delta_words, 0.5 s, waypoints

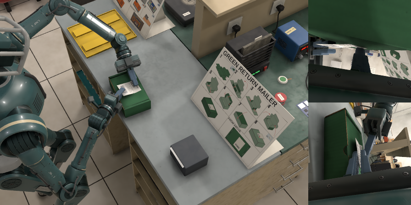R -162 1339 1013, 42 18 89, 14 -98 14, 7. L -103 1339 1058, 36 48 -80, 91 0 41, 0. Base. Camera 2278, -1 82 58, 100 1 0

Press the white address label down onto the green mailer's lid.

R left 12 up 11 near 39 tipaway 0 open 34 L down 3 tipaway 0 B500500500
